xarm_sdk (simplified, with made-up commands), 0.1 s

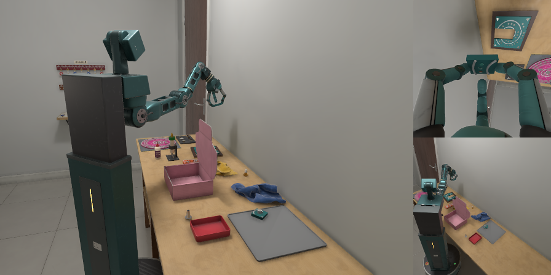R 731 -102 1151, 38 -3 -92, -12 99 -8, 39, tips 0 -34 152, 31 18 152, -11 7 145. Base. Camera -778 -800 1420, 85 43 -29, 46 -89 2
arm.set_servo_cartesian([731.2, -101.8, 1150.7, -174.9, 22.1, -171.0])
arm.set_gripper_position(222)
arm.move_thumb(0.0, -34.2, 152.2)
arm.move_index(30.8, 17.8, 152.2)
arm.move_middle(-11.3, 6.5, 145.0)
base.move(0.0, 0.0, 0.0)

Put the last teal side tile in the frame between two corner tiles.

arm.set_servo_cartesian([746.8, -84.1, 1097.6, -176.0, 21.6, -170.4])
arm.set_gripper_position(138)
arm.move_thumb(0.0, -17.0, 146.8)
arm.move_index(7.8, 5.8, 143.2)
arm.move_middle(-10.8, 6.6, 145.0)
base.move(-0.3, 0.0, 0.0)
